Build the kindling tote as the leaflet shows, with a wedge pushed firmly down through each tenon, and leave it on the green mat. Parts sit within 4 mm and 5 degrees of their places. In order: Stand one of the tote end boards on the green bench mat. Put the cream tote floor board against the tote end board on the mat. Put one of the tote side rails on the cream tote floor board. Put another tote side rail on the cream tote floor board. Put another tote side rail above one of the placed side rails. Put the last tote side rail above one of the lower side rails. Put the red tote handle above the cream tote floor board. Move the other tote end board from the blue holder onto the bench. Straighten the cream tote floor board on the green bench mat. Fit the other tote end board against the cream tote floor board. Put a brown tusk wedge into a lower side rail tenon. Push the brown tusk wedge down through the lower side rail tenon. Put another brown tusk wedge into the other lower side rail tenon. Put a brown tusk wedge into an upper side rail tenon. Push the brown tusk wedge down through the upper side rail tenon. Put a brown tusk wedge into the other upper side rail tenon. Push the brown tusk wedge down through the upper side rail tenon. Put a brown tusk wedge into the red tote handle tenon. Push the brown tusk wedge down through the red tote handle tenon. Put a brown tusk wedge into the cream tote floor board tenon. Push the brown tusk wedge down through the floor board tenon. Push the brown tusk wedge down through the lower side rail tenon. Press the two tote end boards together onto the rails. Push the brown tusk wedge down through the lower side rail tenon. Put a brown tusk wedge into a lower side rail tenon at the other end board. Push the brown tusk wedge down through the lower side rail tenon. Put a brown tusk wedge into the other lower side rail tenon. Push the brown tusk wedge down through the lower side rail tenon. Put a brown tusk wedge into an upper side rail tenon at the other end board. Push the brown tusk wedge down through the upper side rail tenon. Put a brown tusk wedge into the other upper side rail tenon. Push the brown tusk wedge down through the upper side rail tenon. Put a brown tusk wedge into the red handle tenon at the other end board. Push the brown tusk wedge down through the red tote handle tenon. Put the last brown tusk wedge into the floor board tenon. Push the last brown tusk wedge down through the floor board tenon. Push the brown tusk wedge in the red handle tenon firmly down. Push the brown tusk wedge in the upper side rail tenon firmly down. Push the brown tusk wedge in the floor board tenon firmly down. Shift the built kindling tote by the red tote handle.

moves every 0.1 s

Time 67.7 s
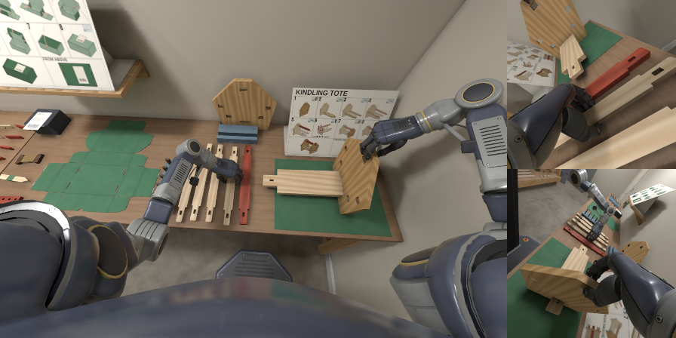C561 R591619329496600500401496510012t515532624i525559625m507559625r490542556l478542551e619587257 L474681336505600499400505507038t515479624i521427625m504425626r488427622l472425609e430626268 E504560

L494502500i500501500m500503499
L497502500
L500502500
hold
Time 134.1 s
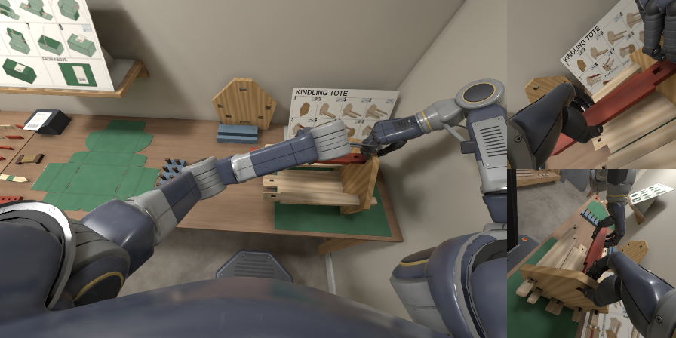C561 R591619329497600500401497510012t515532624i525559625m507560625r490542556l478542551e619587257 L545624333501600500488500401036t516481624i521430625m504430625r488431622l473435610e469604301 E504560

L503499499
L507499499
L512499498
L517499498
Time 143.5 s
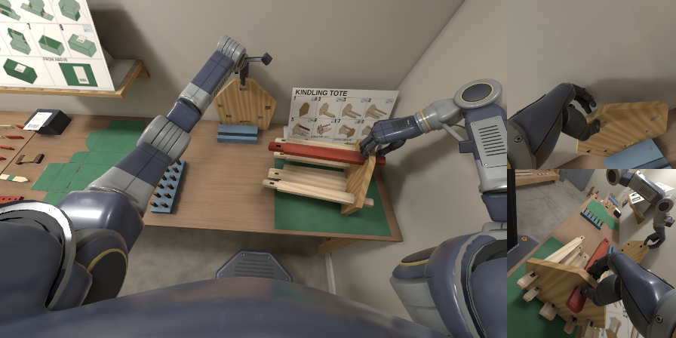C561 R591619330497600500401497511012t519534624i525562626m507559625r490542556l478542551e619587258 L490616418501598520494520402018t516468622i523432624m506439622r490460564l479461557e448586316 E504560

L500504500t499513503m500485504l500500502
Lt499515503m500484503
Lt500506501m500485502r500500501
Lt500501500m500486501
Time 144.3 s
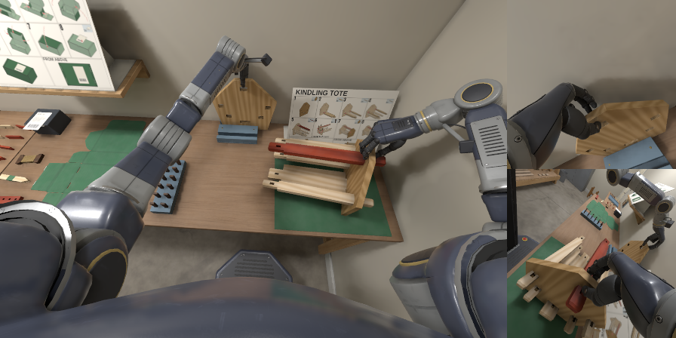C561 R591619330497600500401497511012t519534624i525562626m507559625r490542556l478542551e619587257 L490617418501598519494519402024t515474625i523432625m506437625r490460566l479461559e448586316 E504560

Lt500499499i500505500m500505500
Li500505500
Li500505500m500499500
Li500505500
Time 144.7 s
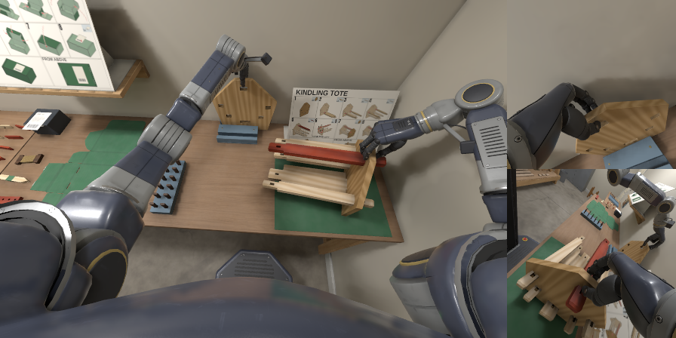C561 R591619329497600500401497510012t519534624i525562626m507559625r490542556l478542551e619587256 L490617418501598518494518402019t515473624i523438625m506441625r490460566l479461559e448585316 E504560

Li500505500
Lt500501500i500505500
Li500505500
Lt501497500i500501500m500501500
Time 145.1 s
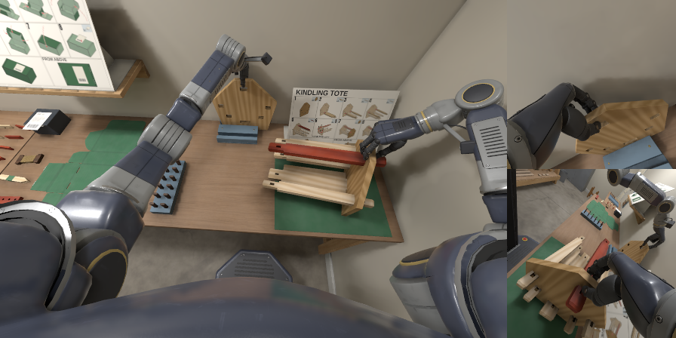C561 R591619329497600500401497511012t519534624i525562626m507559625r490542556l478542551e619587256 L490617418501598517494517402018t515474624i524443626m506439625r490460566l479461559e448585316 E504560

Lt502483496i499505497m500506497r500500498l500500499
Lt503471491i498511495m499512495r500500497l500500497
L500498499t503469488i497516493m499513494l501500497
L501495499r500500497
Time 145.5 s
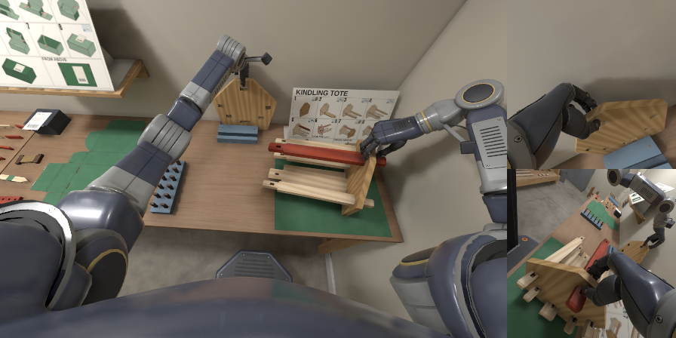C561 R591619329497600500401497511012t519534624i525562626m507559625r490542556l478542551e619587256 L490617418501599517494517402013t515470624i524442626m506442624r490460563l479461557e449585316 E504560

L501490499t503470488i496519493m499514494r500500497l501499498
L501482499l501500498
L500475496i496518492r500500497l500500498
L500473489t504469487l500500498e492495501
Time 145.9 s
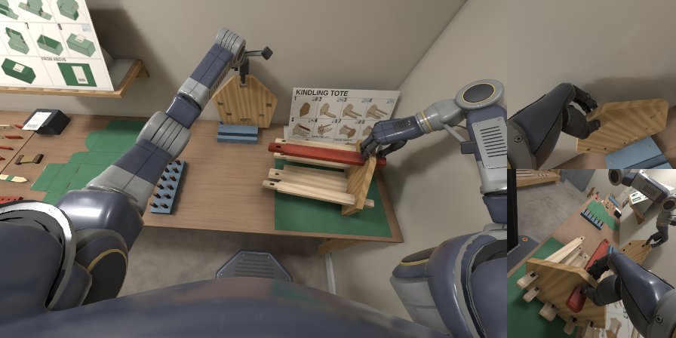C561 R591619329497600500401497510012t519534624i526562626m507559625r490542556l478542551e619587255 L490612417501599517494517402012t515471624i525444626m505443625r490460560l479460554e448584316 E504560

L500478482e488502498
L498485472m500512494r500499498l500499498e485512494
L498492467e484517491
L499494473
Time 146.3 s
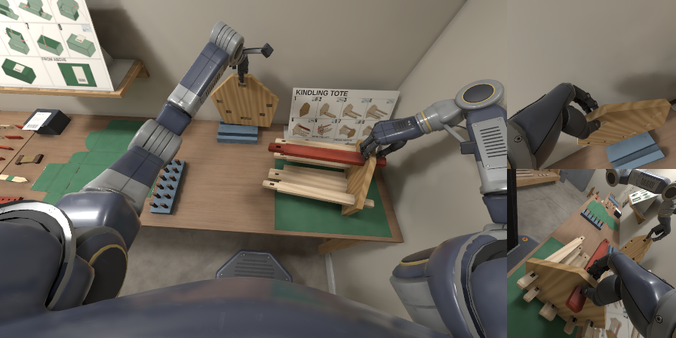C561 R591619329497600500401497510012t519534624i526562626m507559625r490542556l478542551e619587255 L489606407501598518494518402012t514471624i526445625m506443625r490459558l479460552e441589313 E504560

L499496483t505467486i495515493r499499498l500499499
L500497492
hold
L501497499m499513492r500498499
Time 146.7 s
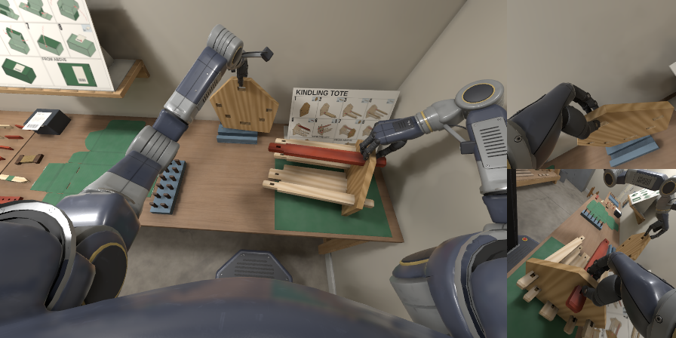C561 R591619329497600500401497510012t519534624i526562626m507559625r490542556l478542551e619587256 L489605402501598517494517402012t514471624i526445625m506442625r490459556l478459551e440591312 E504560

hold
hold
hold
L501496498
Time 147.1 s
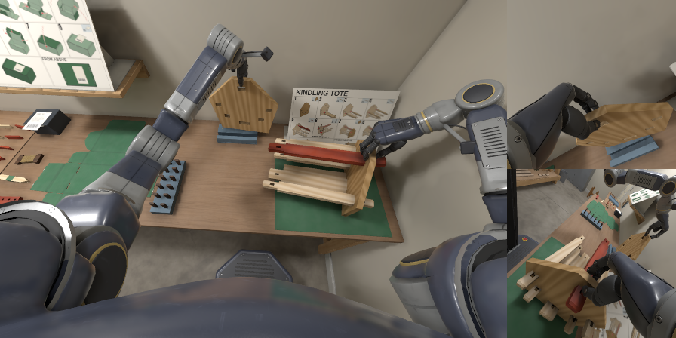C561 R591619329497600500401497510012t519534624i526562626m507559625r490542556l478542551e619587256 L489605403501599517494517402012t514471624i526445625m506442624r490457556l478459551e440591312 E504560

L502496497
hold
Lt507468486i494516492
hold
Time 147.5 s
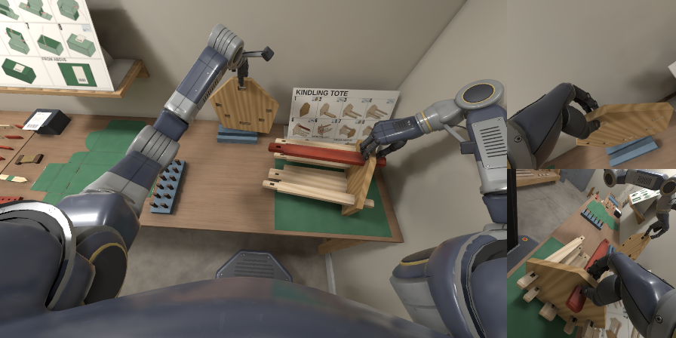C561 R591619329497600500401497510012t519534624i526562626m507559625r490542556l478542551e619587256 L489605402501599517494517402012t514471624i525445625m506442624r490457556l478459551e440591312 E504560

Lm499513493
hold
Lt505469487i497519492m499512494
Lt503469487
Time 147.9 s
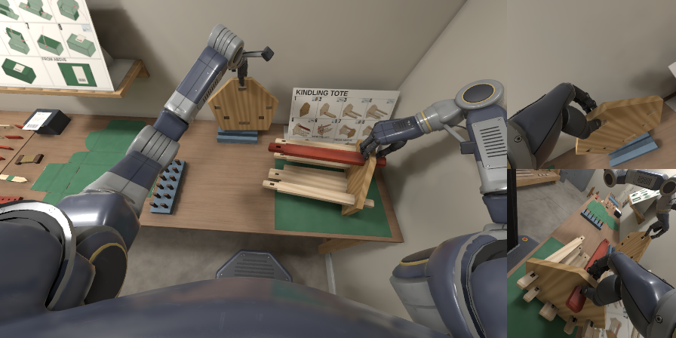C561 R591619329497600500401497510012t519534624i526562626m507559625r490542556l478542551e619587256 L489605402501599517494517402012t517470624i525443626m506443624r490457556l478459551e440591312 E504560

Lt501469487
Lt500467486i492514494
hold
hold
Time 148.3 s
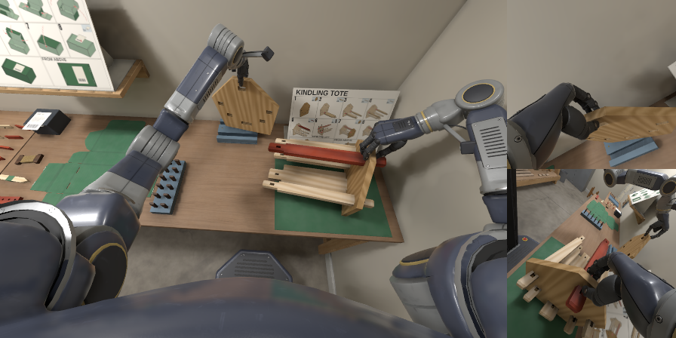C561 R591619329497600500401497510012t519534624i526562626m507559625r490542556l478542551e619587256 L489605402501599517494517402012t512470624i525446625m506441625r490457556l478459551e440591312 E504560

hold
hold
hold
L498497491
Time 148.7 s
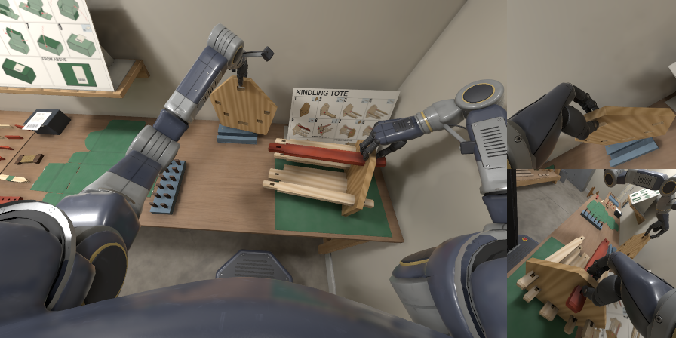C561 R591619329497600500401497510012t519534624i526562626m507559625r490542556l478542551e619587256 L489605402501599517494517402012t511470624i524445625m506441625r490457556l478459551e440591312 E504560

L494497482500501499500
L489499470499502499500
L484499460499503499500
L483500455499505499500e478522479
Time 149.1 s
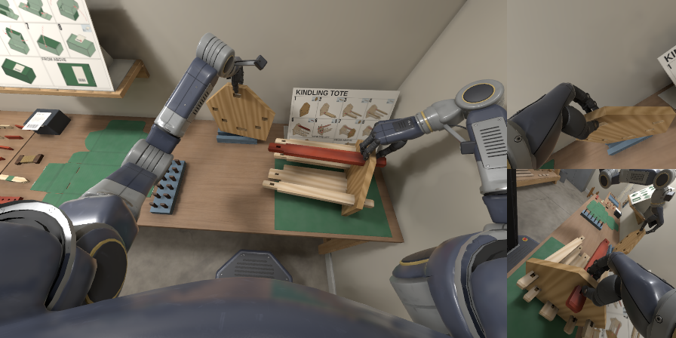C561 R591619329497600500401497510012t519534624i526562626m507559625r490542556l478542551e619587256 L485606390503599517491517402012t511470624i524445625m506441625r490457556l478459551e433599306 E504560

L485500456498506500500e479519479
L490499462498510500500e484516481
L495499469499514500500e486512483
L498499474499517500500e487509485
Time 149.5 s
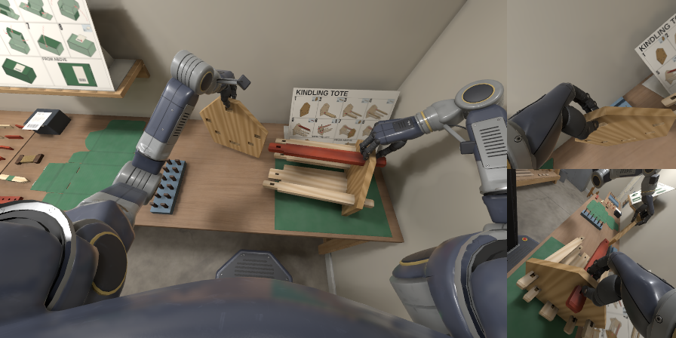C561 R591619329497600500401497511012t519534624i526562626m507559625r490542556l478542551e619587256 L480607374506599515477516404012t511470624i524445625m506441625r490457556l478459551e426607297 E504560

L500499476499518500500e489508487
L500499477500518500500e490507488
R503505497 L499500477500518500500e490506488
R505505497500500501500 L499499477499518500500e491505489
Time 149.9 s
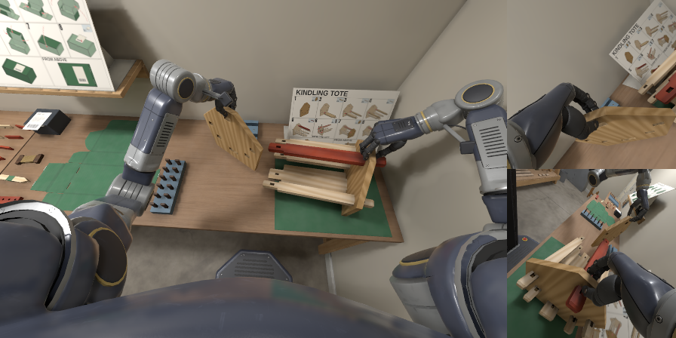C561 R591619329497600500401497510012t519534624i526562626m507559625r490542556l478542551e619587256 L479607364510599513451516414012t511470624i524445625m506441625r490457556l478459551e421611291 E504560

R507506497 L500499476499518500500e492504491
R508506497500499502500 L500499476500518500500e493503491
R509506497500499503500 L500499477500518500500e494503492
R509506498499500503500 L500499478499518500500e494502494
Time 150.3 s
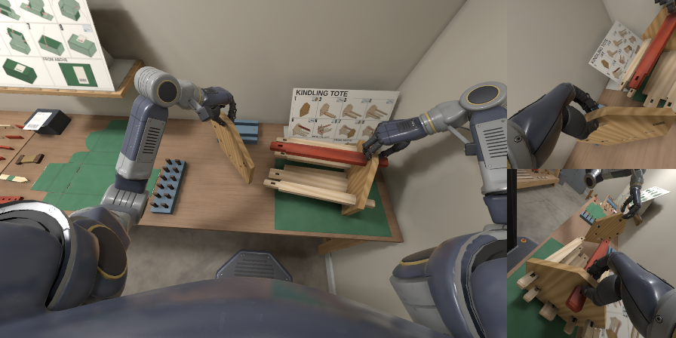C561 R594620329493600501401493510012t519534624i526562626m507559625r490542556l478542551e619587256 L479608354513599510430516431012t511470624i524445625m506441625r490457556l478459551e418613286 E504560

R509507498499500502500 L500500478499518500500e495501495
R510507499500499502500 L501500479500517499500e496502494
R510507499500500502500 L502501481500517497500
R508507499500500502500 L504502484500517495500
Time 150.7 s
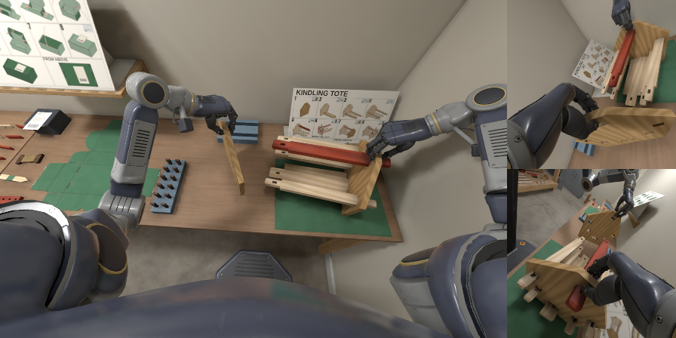C561 R596619329490599501401490510012t520535624i526563626m507560625r490542556l478542551e620587256 L479609345517598506414518452012t511470624i524445625m506441625r490457556l478459551e417614283 E504560

R507507500 L506503486501516493500
R505507500 L506504487501516493500
L506505488500515493500
L511506489500513493500
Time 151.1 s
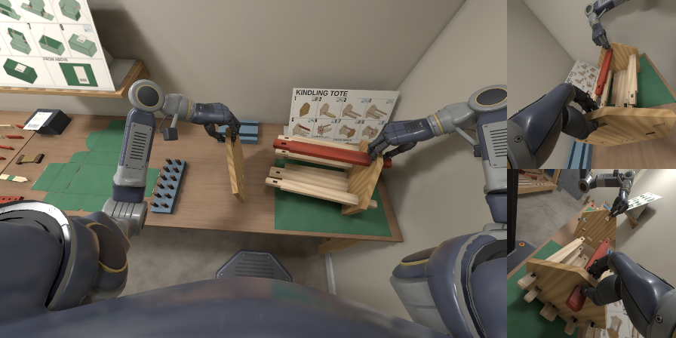C561 R597619329488599501401488510011t520535623i526563626m507560625r490542556l478542551e619587257 L481612339529596501407528475012t511470624i524445625m506441625r490457556l478459551e419617280 E504560

L515506490501511494500
L516505493500507497500
L514503496500503499500
L509500498
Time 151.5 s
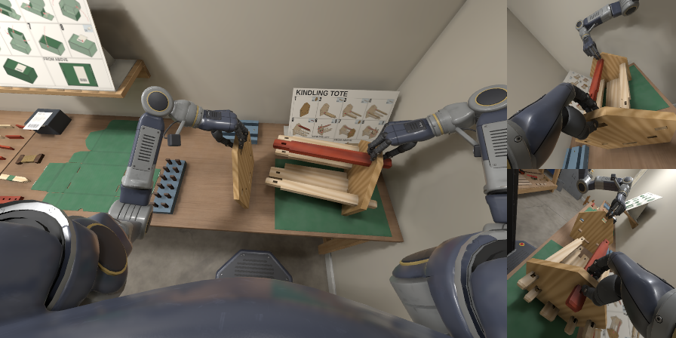C561 R597619329488599501401488510011t520535623i526563626m507560625r490542556l478542551e619587257 L487615336534594498407533486012t510470624i524445625m506440626r490457556l478459551e421619279 E504560

hold
hold
L500498500
L500498500
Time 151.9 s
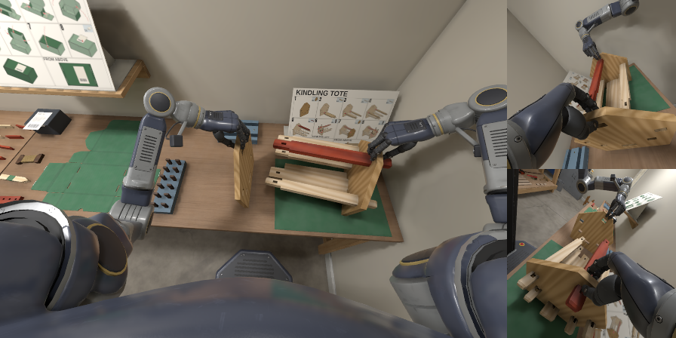C561 R597619329488599501401488510011t520535623i526563626m507560625r490542556l478542551e619587257 L488615336534594499407533486012t510470624i524445625m506440626r490457556l478459551e422619279 E504560

L495496502500498499500
L487494504500495499500
L476491508500492500500
L469490511501489500500
